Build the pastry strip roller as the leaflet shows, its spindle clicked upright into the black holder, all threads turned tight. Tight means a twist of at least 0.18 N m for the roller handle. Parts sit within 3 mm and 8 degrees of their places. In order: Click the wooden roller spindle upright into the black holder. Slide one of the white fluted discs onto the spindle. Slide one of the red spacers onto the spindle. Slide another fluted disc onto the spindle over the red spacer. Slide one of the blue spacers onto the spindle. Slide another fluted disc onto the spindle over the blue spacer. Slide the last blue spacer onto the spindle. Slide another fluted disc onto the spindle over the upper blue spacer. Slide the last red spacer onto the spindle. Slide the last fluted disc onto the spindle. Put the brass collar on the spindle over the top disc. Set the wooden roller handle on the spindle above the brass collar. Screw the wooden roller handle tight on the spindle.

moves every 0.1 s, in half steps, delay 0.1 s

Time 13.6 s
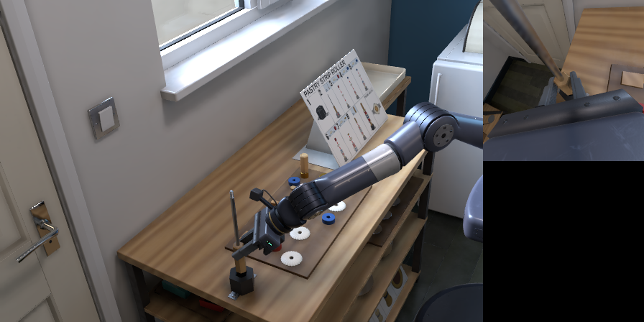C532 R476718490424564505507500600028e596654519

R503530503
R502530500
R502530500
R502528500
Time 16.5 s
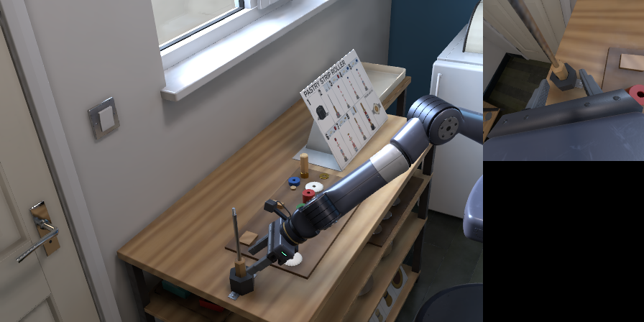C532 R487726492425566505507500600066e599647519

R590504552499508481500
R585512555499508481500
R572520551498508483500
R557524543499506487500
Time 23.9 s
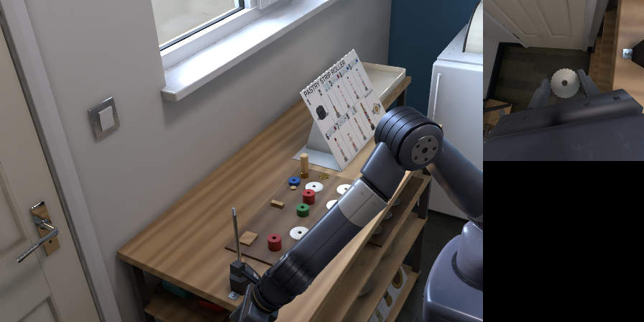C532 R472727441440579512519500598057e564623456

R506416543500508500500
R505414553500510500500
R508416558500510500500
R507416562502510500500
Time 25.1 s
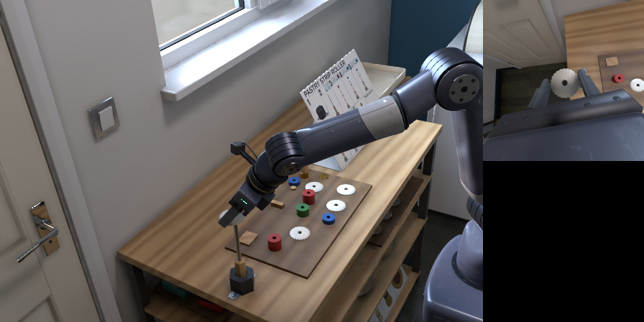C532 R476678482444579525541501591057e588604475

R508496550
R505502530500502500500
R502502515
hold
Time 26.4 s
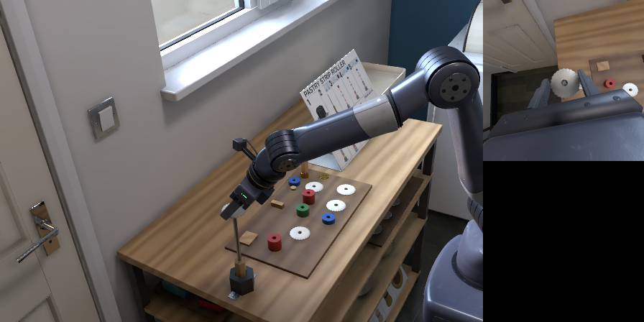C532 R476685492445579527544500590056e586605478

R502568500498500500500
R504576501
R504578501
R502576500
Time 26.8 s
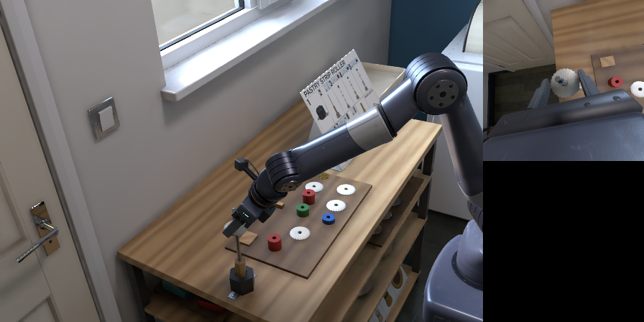C532 R476699492445579527544500590056e580608478

R502578499
R502568499
R504558499
R504538499
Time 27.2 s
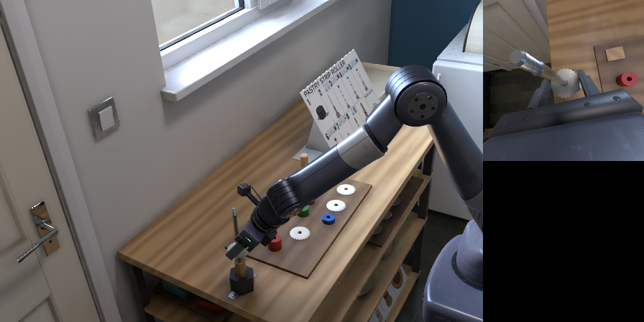C532 R476716492445579527544500590056e572614478

R504520499500498500515
hold
hold
R502496500
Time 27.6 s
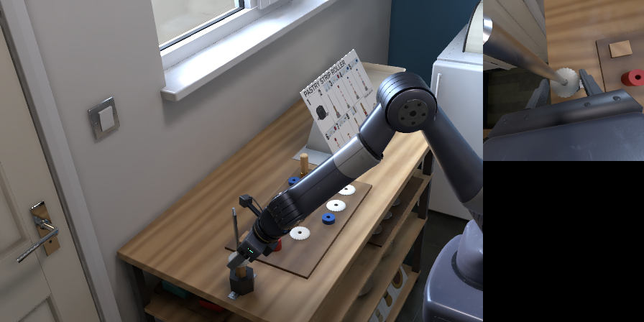C532 R476722492445579527544500590066e569616478

hold
hold
R513490497
R526480494500502500500
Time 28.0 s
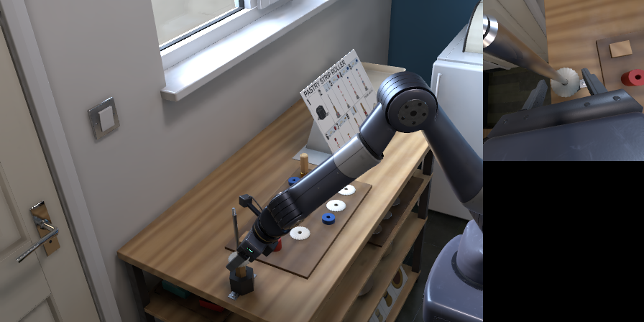C532 R476722492445579527544500590071e569616478

R545474503498506500500
R561474522498512500480
R570480549499518498500
R571490572499524498500
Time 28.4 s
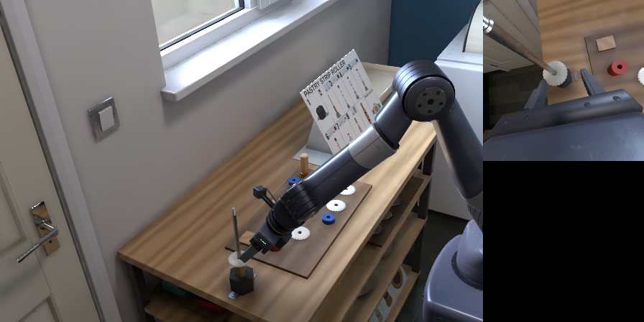C532 R484717493446579528548501588066e576611478

R567498585499528498500
R562502588499528498500
R558506589499528498500
R555508590499528498500
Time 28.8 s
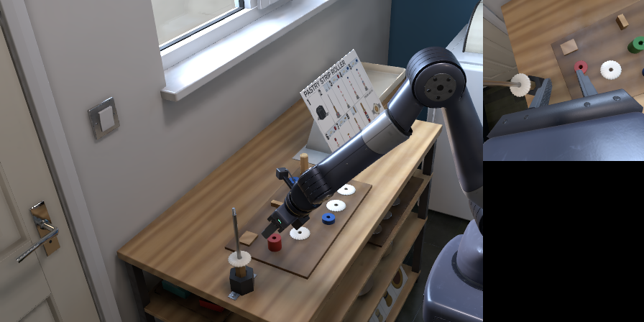C532 R500717513455581538566501575051e583607483

R553508592499528498500
R553508592499528498500
R553510592500528498500
R555510592500528498500
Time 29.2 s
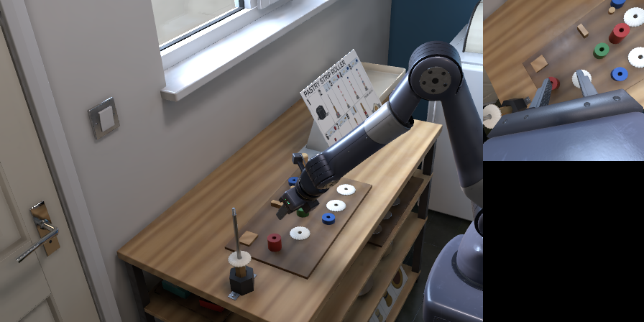C532 R511719533465582545580501560051e585606490

R554512590499526498500
R553514592498528500500
R550516589498526500500
R548520588499526498500
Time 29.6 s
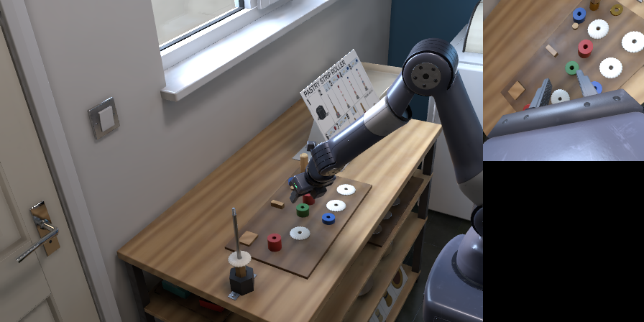C532 R523722553476583550591501542051e585608499

R539526574499522498500
R530530559500516500500
R515528537500508500500
R506522518500504500500
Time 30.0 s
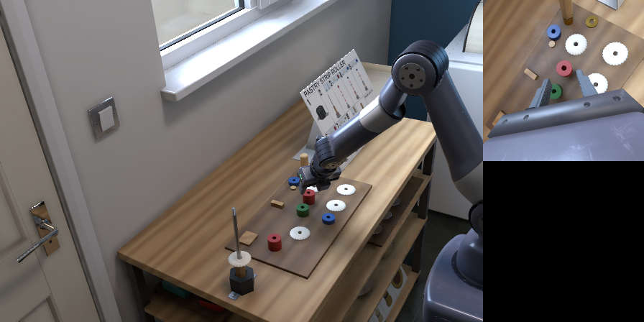C532 R530728569484584552596500529051e583612508

R503510505
hold
hold
hold
hold
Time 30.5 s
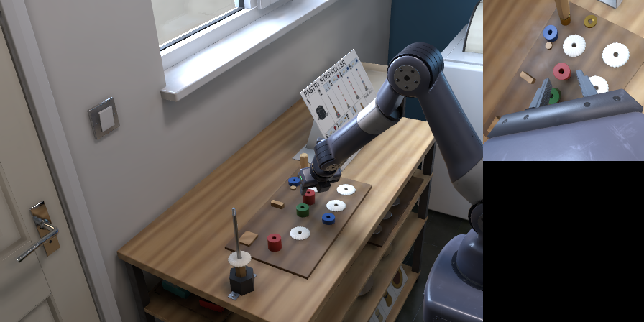C532 R530730570485584552596500528051e582614510

hold
R500500500
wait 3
R498506508
R494516517
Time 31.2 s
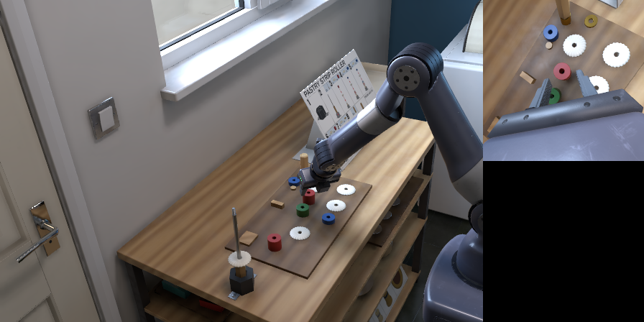C532 R530731570485584552596500528051e582614510

R493532521
R495542519
R497536514
R501522504
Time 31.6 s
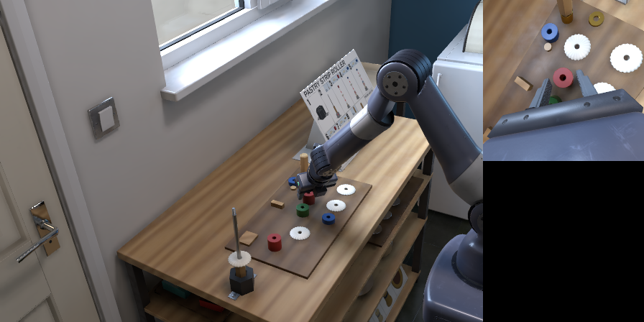C532 R528738574485584552596500528051e578619515

R502508500
R502502499
hold
R500500498500500500460
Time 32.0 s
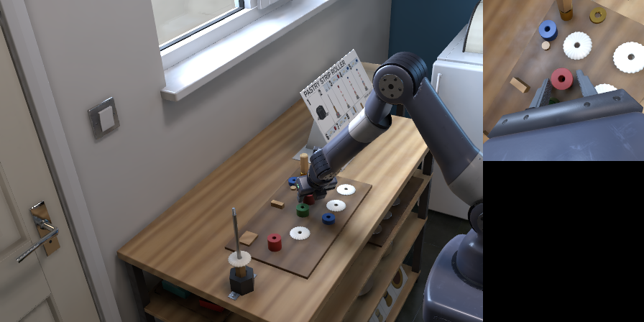C532 R528740575485584552596500528051e576621516

R500498500500500500460
R502498500500500500460
R502498500500500500462
hold
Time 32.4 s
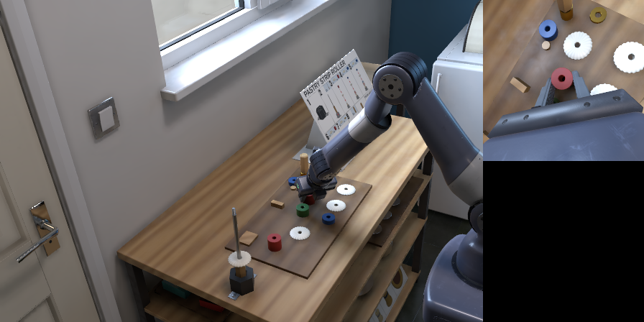C532 R528740575485584552596500528036e576621516

hold
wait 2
R500484498
R499464496500498500500
R490442481500492500500
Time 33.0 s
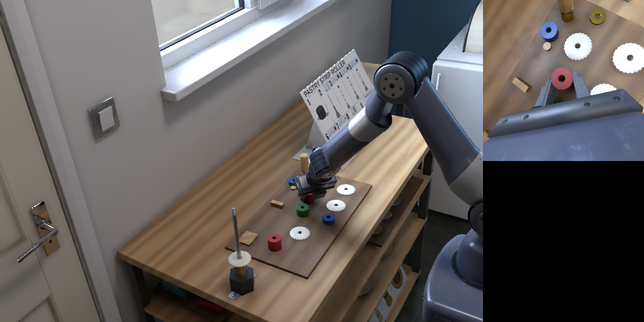C532 R528738574485584552596500528036e576620516

R478424464500484500500
R468422447500478500500
R460430436500474500500
R456434431500470500500
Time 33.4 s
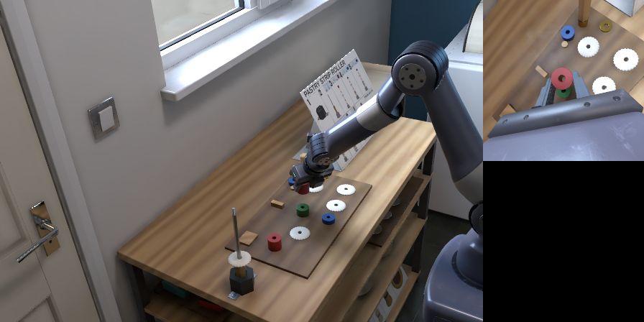C532 R523724567479584550592500538036e583612507

R452438428500468500500
R451438424500468500500
R453442424500468500500
R453442424500468502500
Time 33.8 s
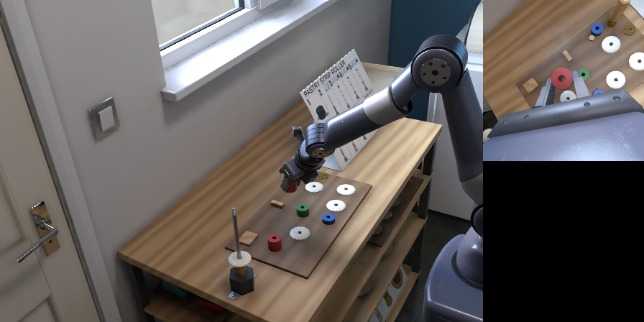C532 R512709549467584544579499561036e589606497

R451442424500466502500
R449442423500466500500
R452444422498468500500
R452444422498468500500
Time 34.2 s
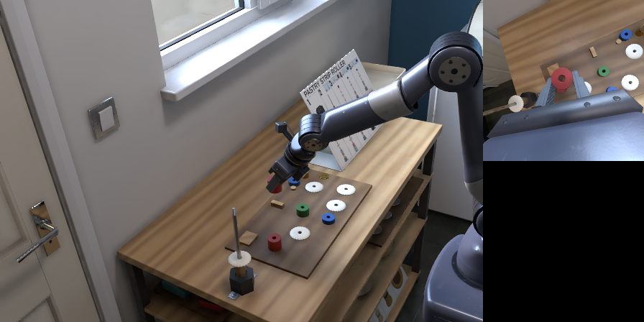C532 R501697531457584534561499579036e594602490

R451444424500468500500
R452444422500466500500
R452446420500468502500
R450448419500468502500
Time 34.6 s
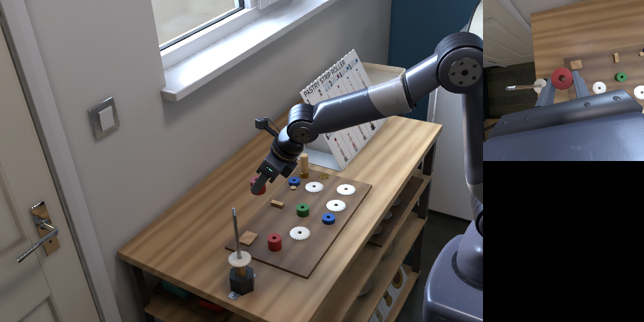C532 R492686516452584524543499590036e596601486

R452454420500470500500
R457468427498476500500
R461480434498482501500
R474494456500488502500
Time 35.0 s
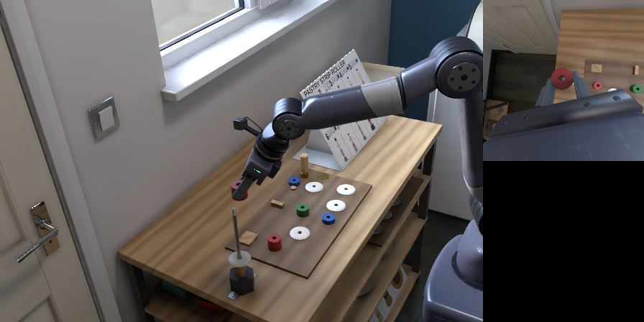C532 R480676496447584511521500598036e593602483

R486502476
R494502490
R500500498
hold
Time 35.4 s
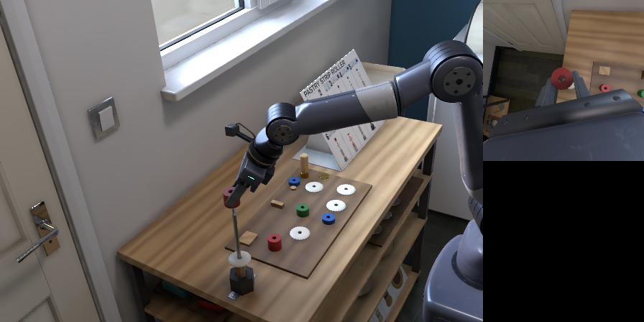C532 R477676491446584509517500599036e590603481

hold
hold
hold
R503500503
hold
R503498503
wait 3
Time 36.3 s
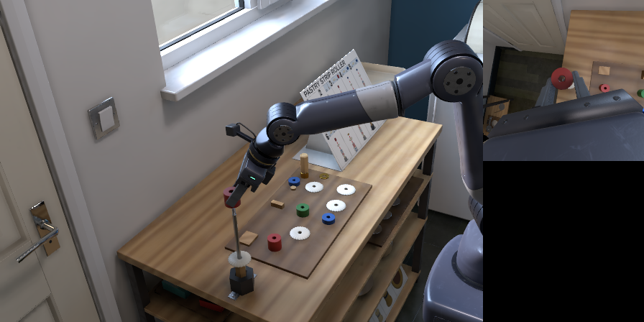C532 R477676491446584509517500599036e590603481

R502508499
R503518497500500498500
R502524499
R504526501
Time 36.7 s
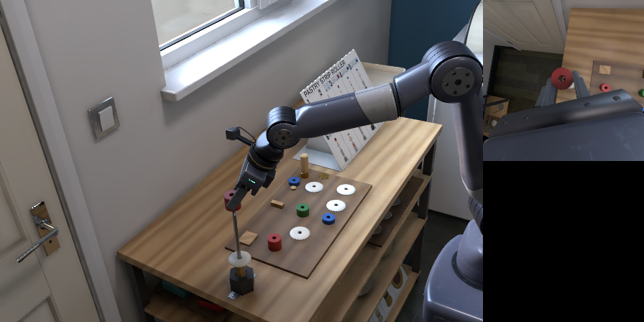C532 R477679491447584510517499599036e589604481

R504530501
R502536500
R502550500
R504564501
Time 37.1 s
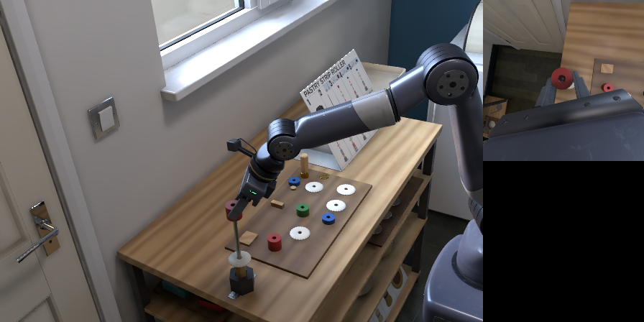C532 R477687491447584510517499599036e587605481

R504570501
R502574500
R502572500
R504572501
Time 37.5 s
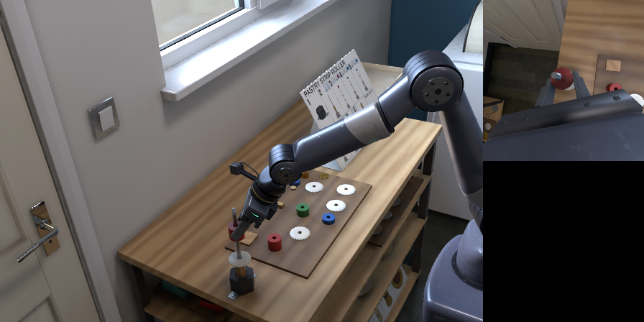C532 R477701491447584510517499599036e581608482

R504562499
R502552499
R504532501
R504516501498500500515
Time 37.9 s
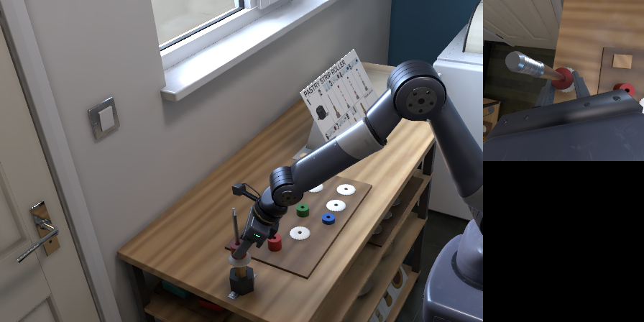C532 R477717491447584510517499598036e574612482

hold
R502500500
hold
R502498500
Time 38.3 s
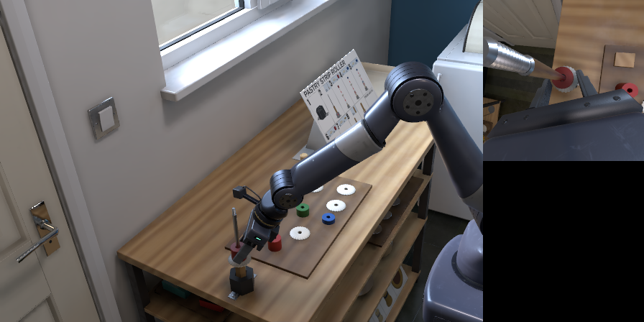C532 R477718491447584509517500598051e573613482

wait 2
R513490499
R527480499500498502500
R550472506500496502500
R565472519500494500521
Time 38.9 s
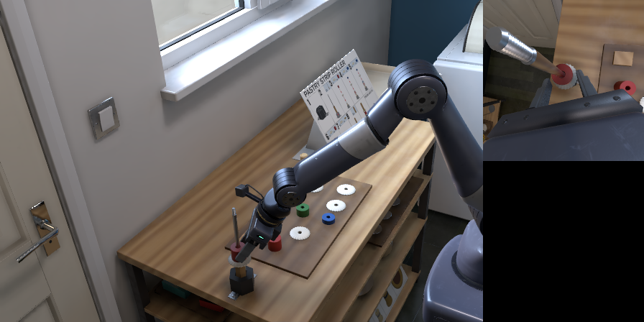C532 R480716491447584509517500599051e576611482

R567478538498492500500
R562488555498490500500
R554498563498490500500
R549506566500492500500
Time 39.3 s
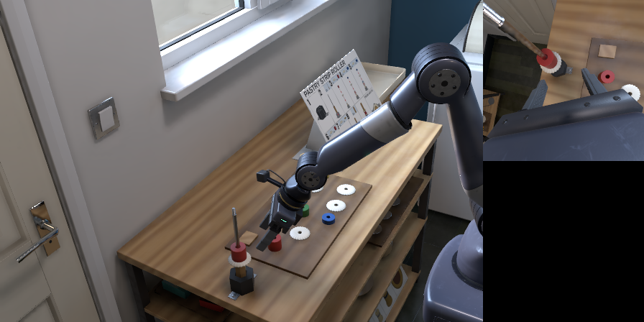C532 R493712498446584505511501599072e587605486

R548512564500492502500
R546516561500492502500
R545520559501494502500
R545524557501494502500
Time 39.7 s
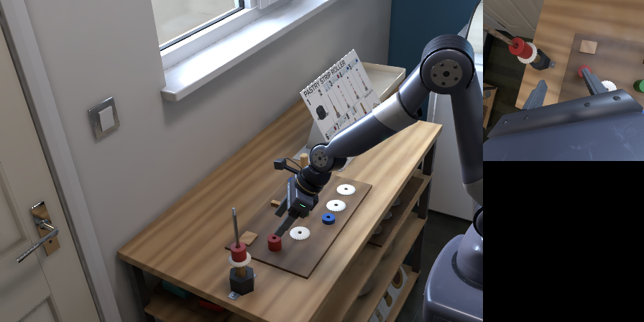C532 R503714512445583501505502600072e591604492

R545528557501496504500
R543532556503496505500
R542536554503496505500
R542540552503496505500
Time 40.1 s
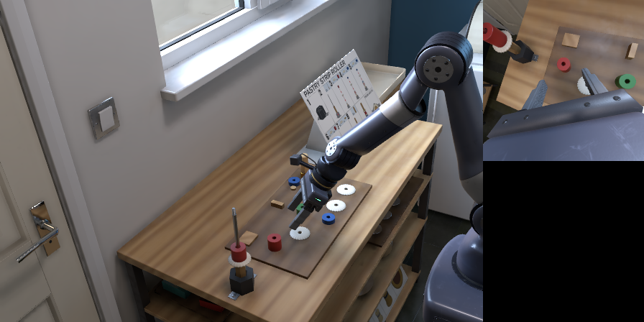C532 R513720525442581499501502600072e592605499

R536544546501496504500
R526544537501496504500
R513536524
R502522509
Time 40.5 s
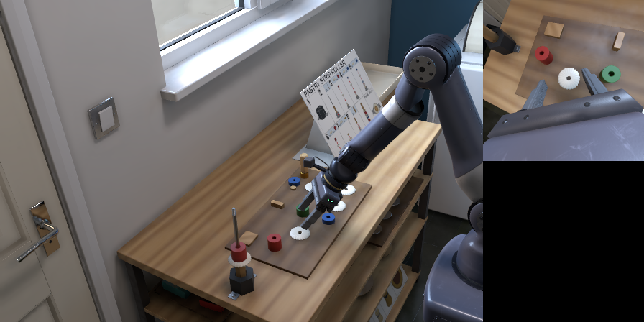C532 R520730536439579498498501600072e589610510

R500512502
hold
hold
hold
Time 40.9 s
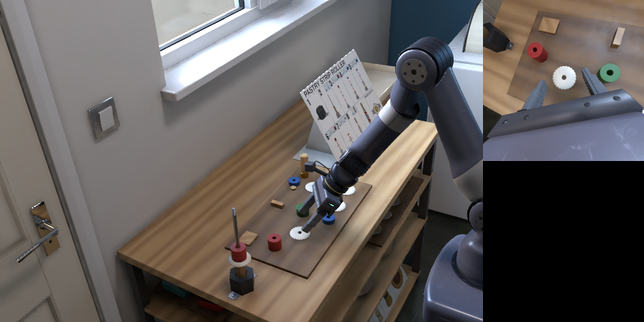C532 R520733537438579499498500600072e587612512

hold
hold
R500498498
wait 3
R496510499
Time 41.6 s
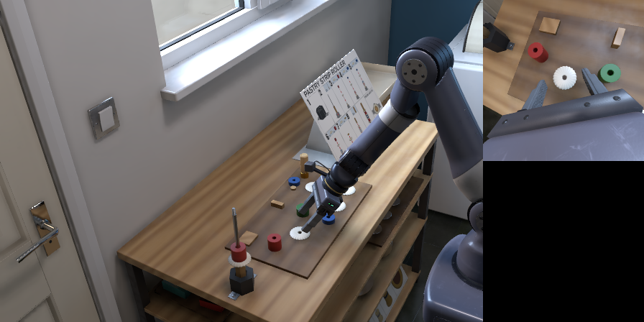C532 R520733537439579499498500600072e587612512

R488520497
R483530496
R482536498
R488530499
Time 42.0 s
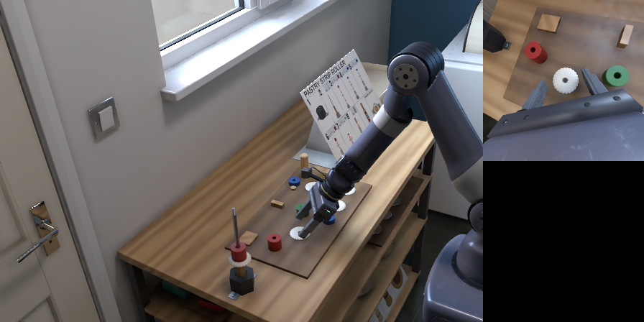C532 R517738536439579499498500600072e583615514

R494520499
R500508498
hold
hold
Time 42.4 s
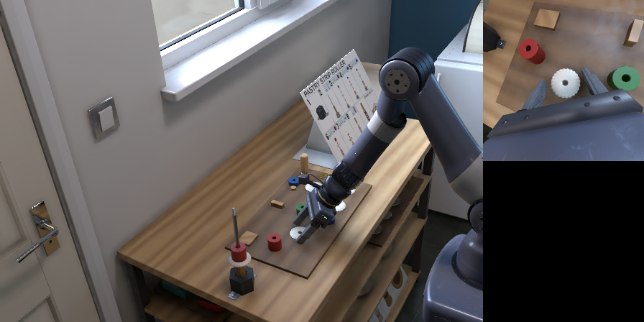C532 R515742536439579499498500600072e579618516

R502498500500500500460
R502498500500500500460
R500498500500500500460
R500500500500500500460
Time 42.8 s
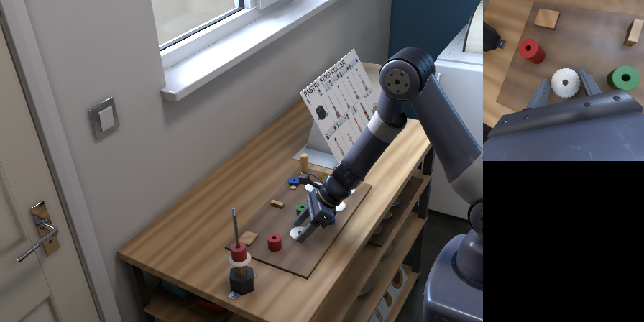C532 R516742536439579499498500600059e579618516

R502500500500500500490
R502500500500500500490
R502500500500500500490
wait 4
R500484498
R499466498
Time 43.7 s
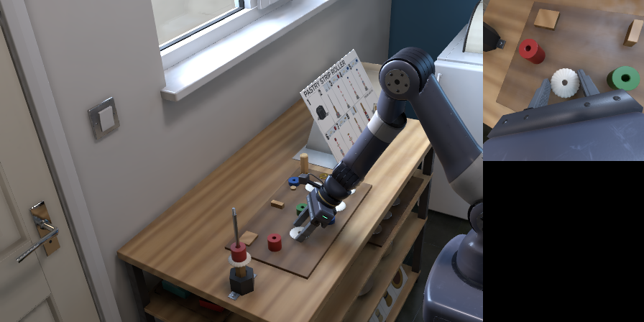C532 R515742536439579499498500600056e579618516

R490440489500498500500
R481420479
R473412468501496502500
R464412462501494502500
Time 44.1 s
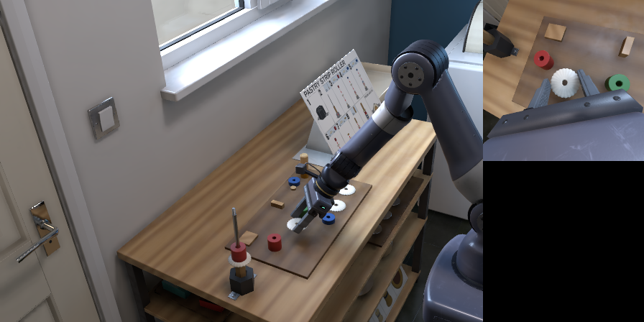C532 R513730533439579498497500600056e585611509

R459416457500494500500
R458418452498494500500
R458420452
R457420452500496502500
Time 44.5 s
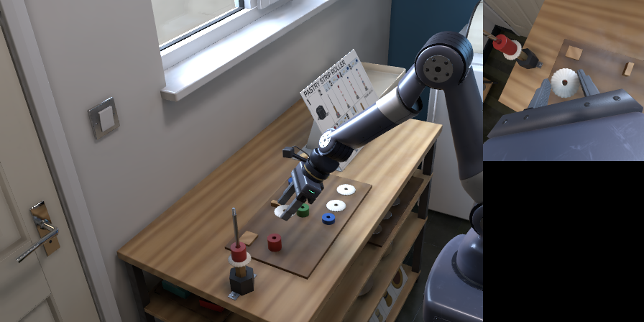C532 R505711523439579496492500600056e593604498

R453420449500494502500
R453424449498492500500
R452424446498494500500
R452426446500494502500
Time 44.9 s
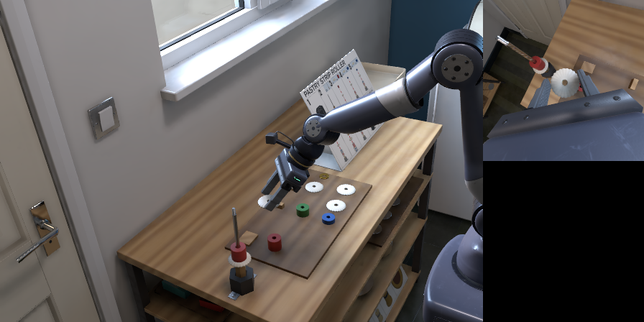C532 R495694512439579493488500599056e597602491

R449432442500494502500
R447442441500494500500
R448462444500494500500
R455480449
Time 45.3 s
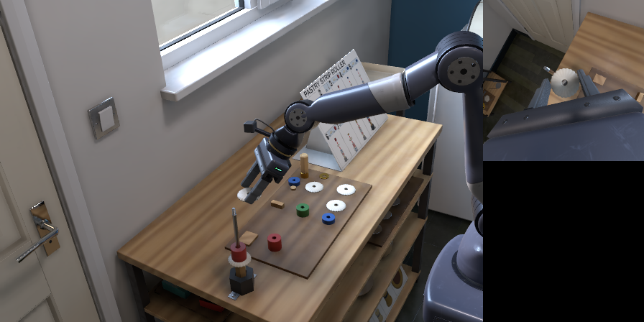C532 R483679499440579491484500599056e595602486

R468494463
R481502477
hold
hold
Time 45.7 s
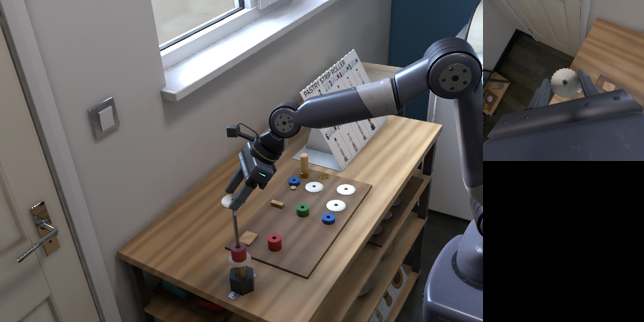C532 R476678491440579489483500598056e590603485

hold
hold
hold
R503500503
hold
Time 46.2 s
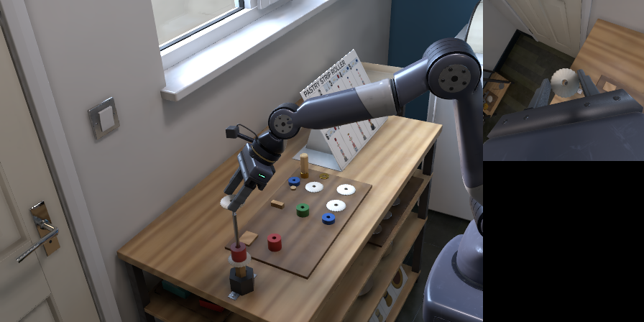C532 R476678490440579489483500598056e590603485

hold
hold
R502508500
R500518500500498498500
R500524500
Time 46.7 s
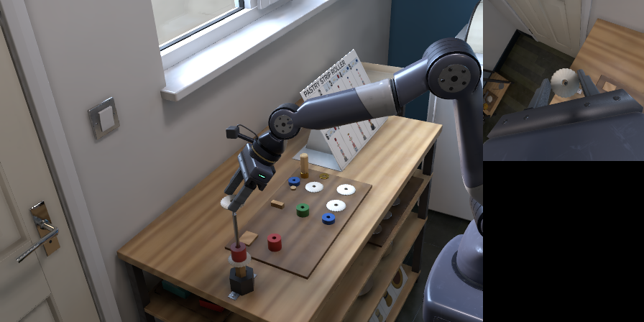C532 R476679491440579489483500598056e590603485

R502526500
R504530501
R504534501
R502548500
